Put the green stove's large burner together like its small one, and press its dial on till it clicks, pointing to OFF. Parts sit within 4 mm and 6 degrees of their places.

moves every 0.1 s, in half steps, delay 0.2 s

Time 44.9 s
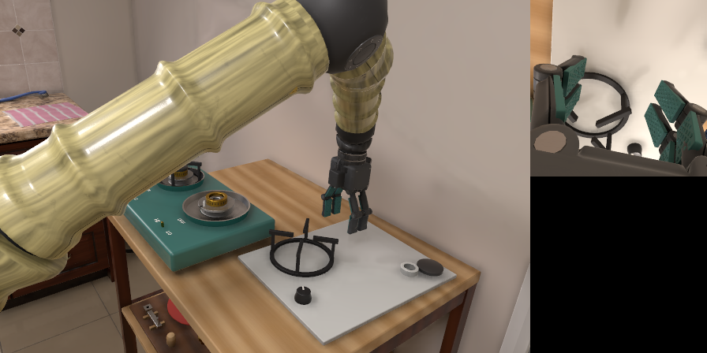C524 R553624471500600500553500415080e518508372

R595512470500504500500e525538486
R597512471e524542490
R597512471e523542492
R594512471500502497500e521542495
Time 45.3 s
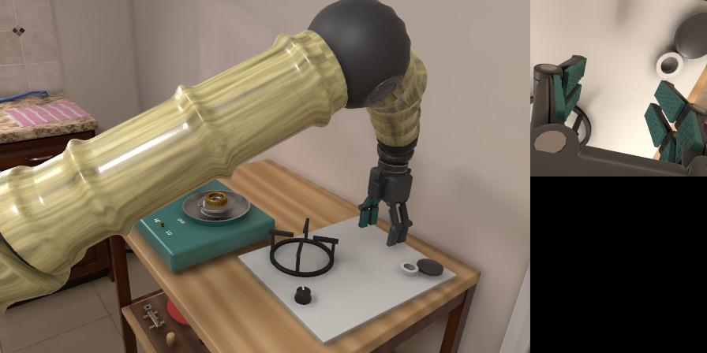C524 R574627464499600499551500414080e524517368

R583510473
R569508478500502497500
R549504486
R529502491
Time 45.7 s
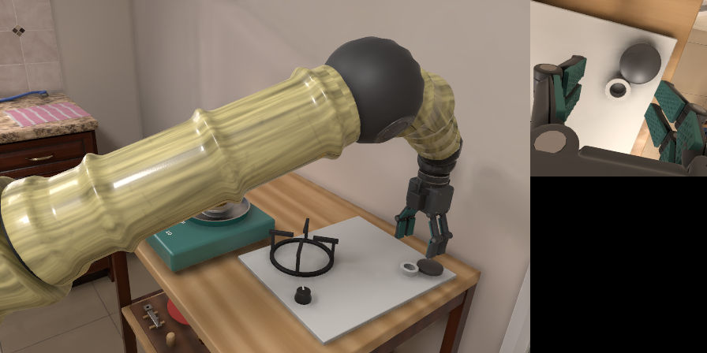C524 R594630458500600499550500413080e529526367

R511500495
hold
hold
R499498502
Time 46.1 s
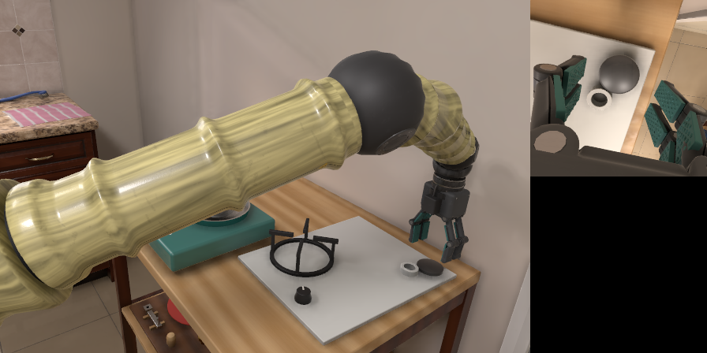C524 R600631456500600499549499413080e530530368

R498502503
R499522502
R498540499
R498546499
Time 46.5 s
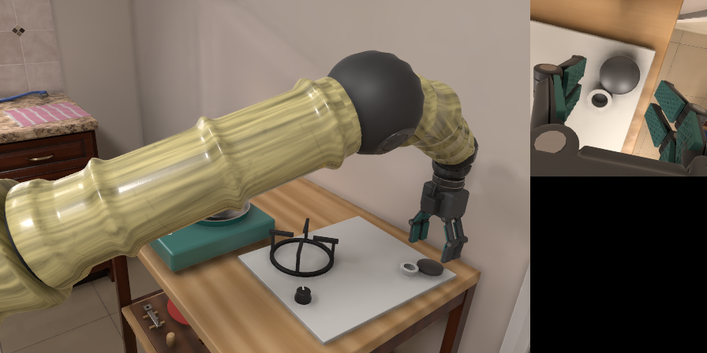C524 R600631456500600499549499413080e530530368

R500538500
R498528499
R497518500
R497508500
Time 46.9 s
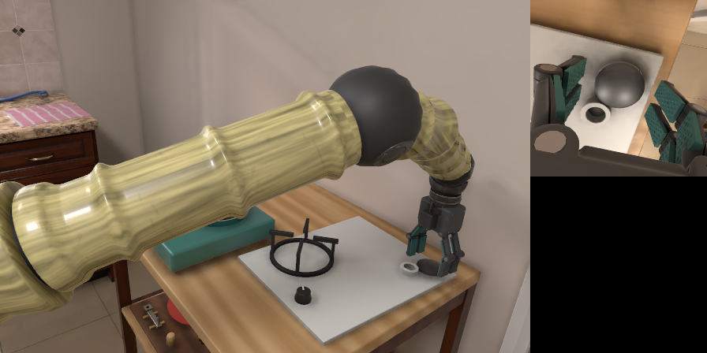C524 R600641456500600499549499413080e531534370

hold
hold
R498500499500500500464
Re505506493
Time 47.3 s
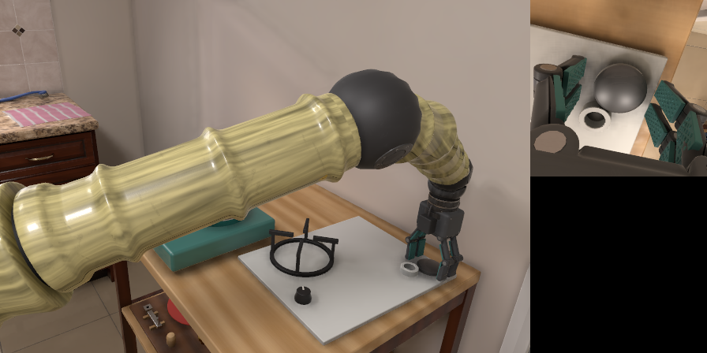C524 R600643456500600499549499413080e531535370

hold
R499498502
R500498500
hold
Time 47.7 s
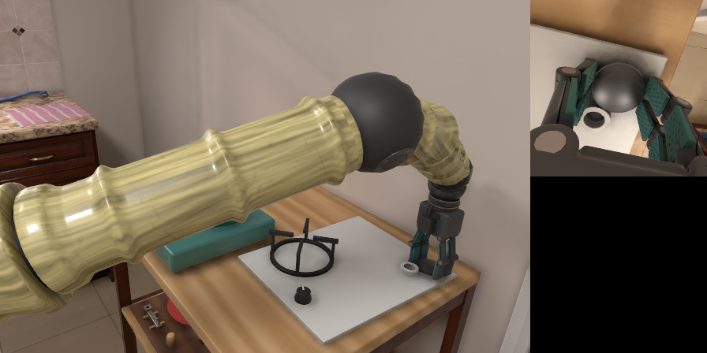C524 R600643456500600499550499413057e532536369

hold
hold
R497480500
R494460501
R474442509
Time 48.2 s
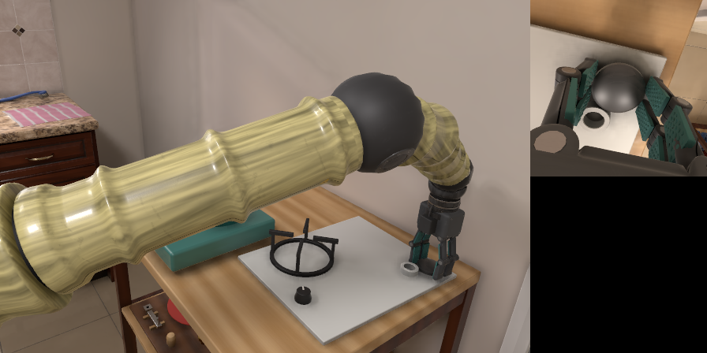C524 R600643456500600499549499413057e532536369

R448438517
R421450525500500500500
R406468529e479448495
R399480531e479456502
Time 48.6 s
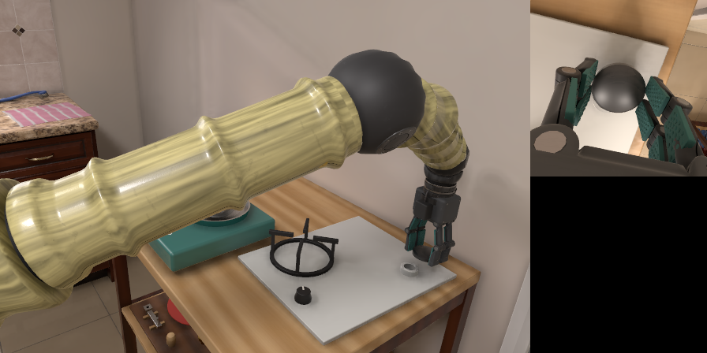C524 R595633458501600500549499413057e530528368

R396482532e477458508
R398482533e475458511
R399480531e472458515
R399480531e470460518
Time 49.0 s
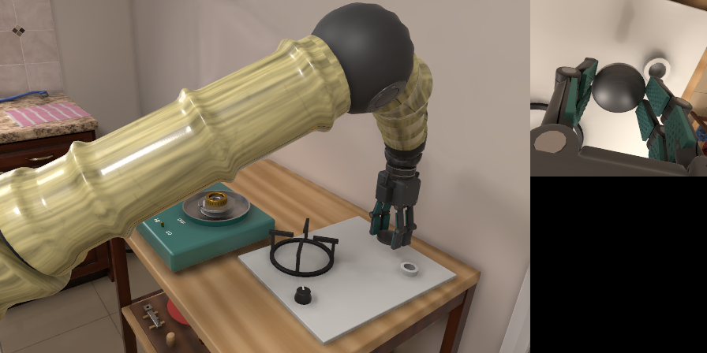C524 R574628464501600500549499413057e524517368

R398480533e469462520
R396482532e469464522
R397480535e466466527
R398482533e465468529
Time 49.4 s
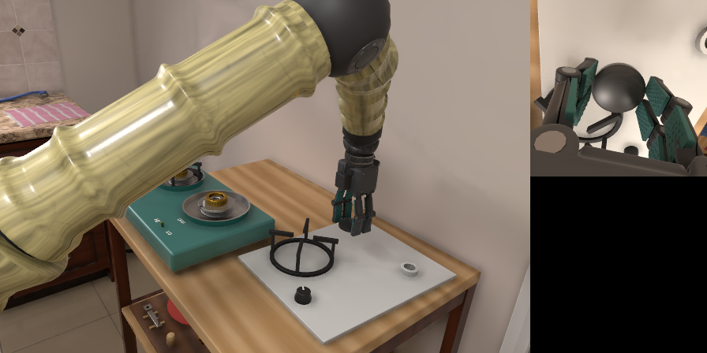C524 R552624471501600500549499413057e518508372

R399482531e463470528
R399482531e462470529
R399482531e461472531
R398480533e458472531
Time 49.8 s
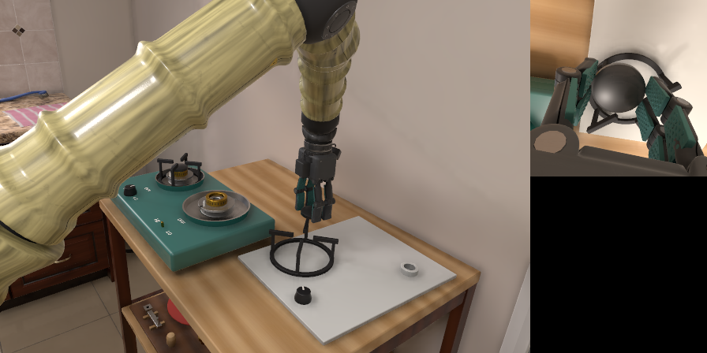C524 R529621479501600499549499413057e510500378

R400482530e458474531
R401482533e456476535
R401482533e453478535
R400482530e452480532
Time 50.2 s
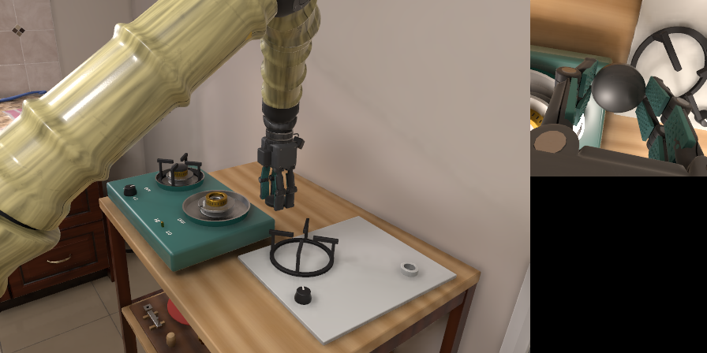C524 R507617485501600499549499413057e500494385

R400482530e452480532
R405486530e452484537
R413494529e457490536
R437510519e472500529
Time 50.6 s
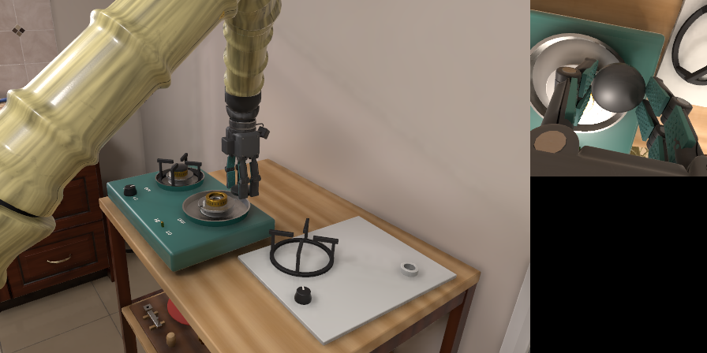C524 R486614492501600499549499413057e490489393

R463522511e485508524
R485520504e495510514
R497512500e500506507
R500504500e502504504
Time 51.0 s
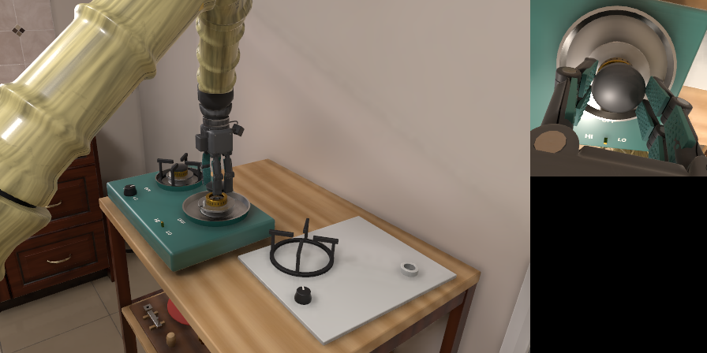C524 R471616497500600499549499413057e483488400

Re502502501
hold
hold
R501498498
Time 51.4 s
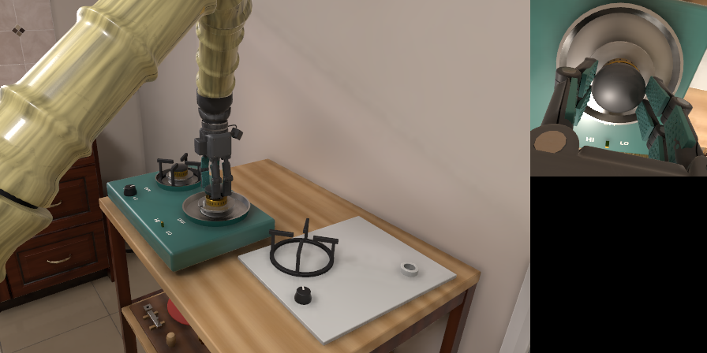C524 R471617497500600499550499413057e483489401

hold
hold
R501500498
hold
hold
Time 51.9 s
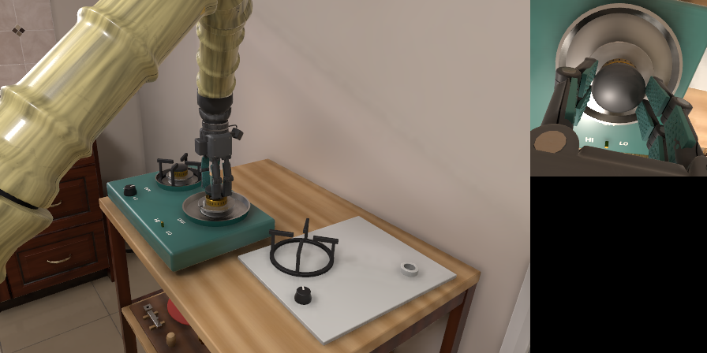C524 R471617497500600499550500413057e483489400

hold
R498506499
R498514499
R500518500
R500514500
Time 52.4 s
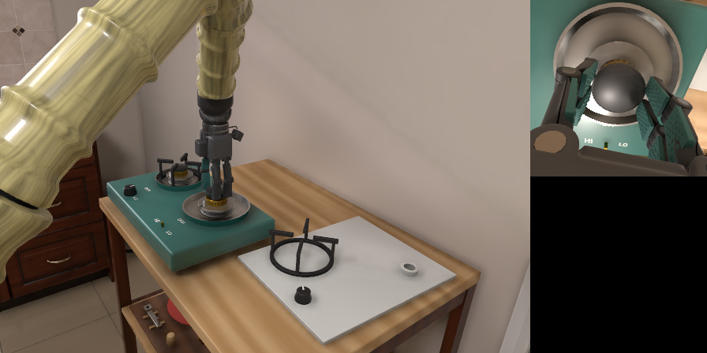C524 R472618497500600499550500413057e483489400

hold
R498502499
hold
R497502500
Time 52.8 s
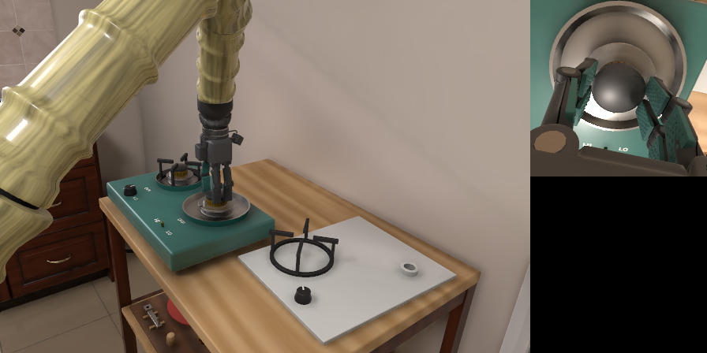C524 R472621497500600499550499413057e483490402

R497504500500500500522
hold
hold
hold
hold
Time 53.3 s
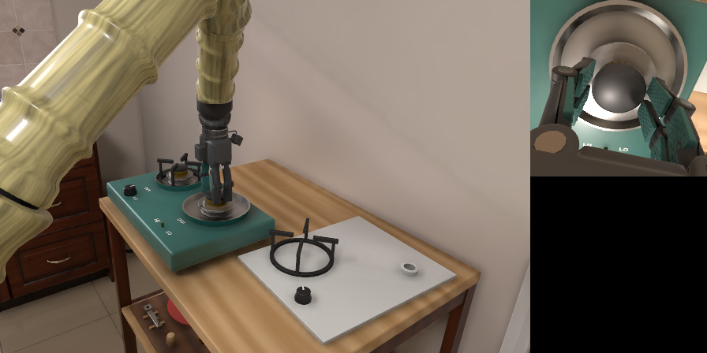C524 R471621497500600499550499413062e482491402

R501498498
hold
hold
hold
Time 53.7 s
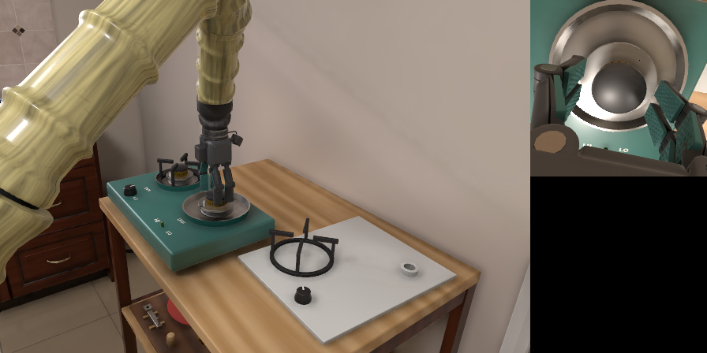C524 R471621497500600499550499413080e483491402

hold
hold
R499500502
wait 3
R502468497
R513440489500500500503e508474464
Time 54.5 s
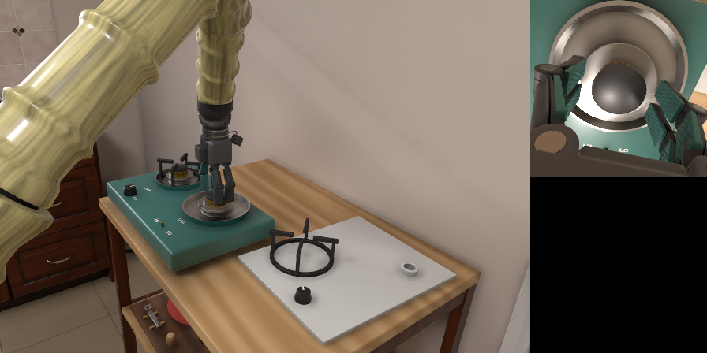C524 R471621497500600499550499413079e483491402

R539448469e527478448
R570478447500498500500e544490438
R587502437500496500500e552498437
R589512433499496502500e554504438
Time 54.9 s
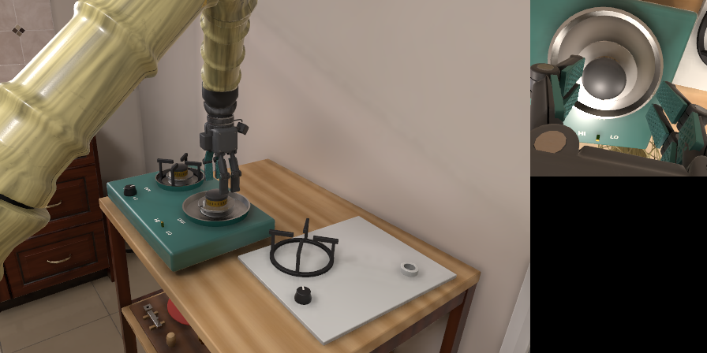C524 R477612492501600500550499413082e485487395

R586512434500496500500e551506438
R587512432498496499500e550508437
R587512432498496499500e547510438
R588514432500496500500
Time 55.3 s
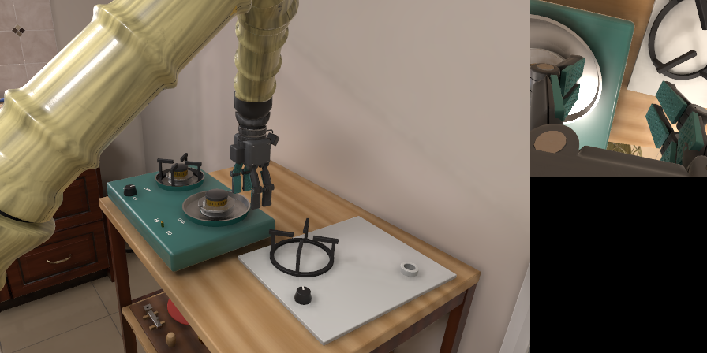C524 R497614478500600500553500415082e496487381

R577514440
R565510450498498499500e531512453
R546506466498498499500
R529504479
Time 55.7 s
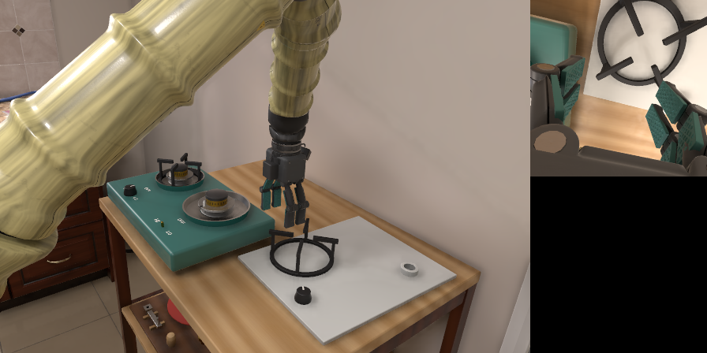C524 R515618464500600500555500416082e506489367

R514500490
R502498497
hold
hold
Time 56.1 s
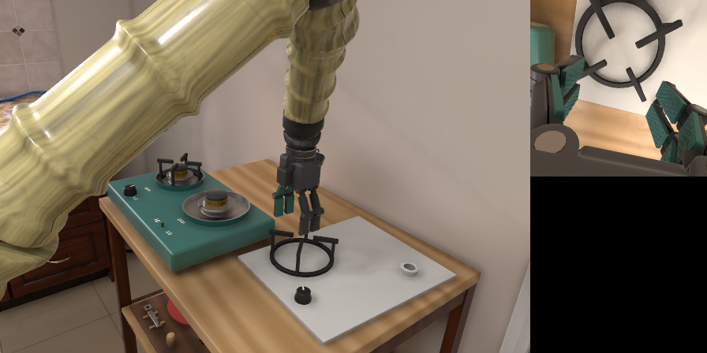C524 R521618460500600500555500417082e510491362

R514500515
R528500530500502500500
R525502530
R515502520
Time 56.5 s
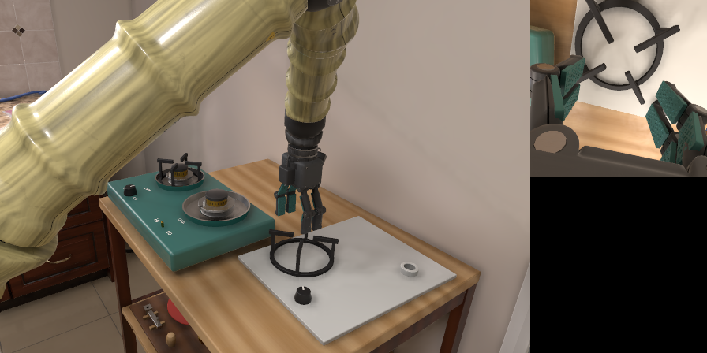C524 R523618462500600500555499417082e510492363

R506498509
hold
hold
hold
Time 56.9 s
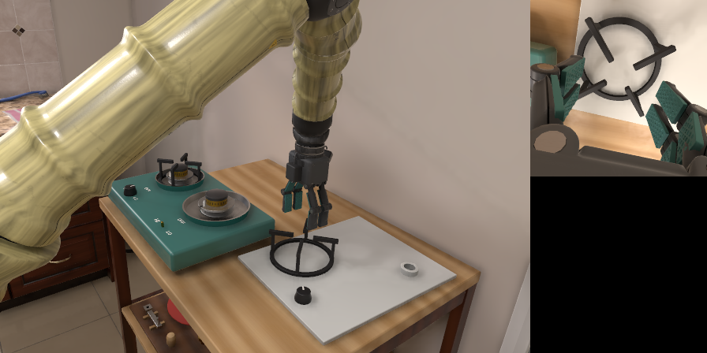C524 R526618465500600499555500416082e510494366

hold
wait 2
R502500497
hold
hold
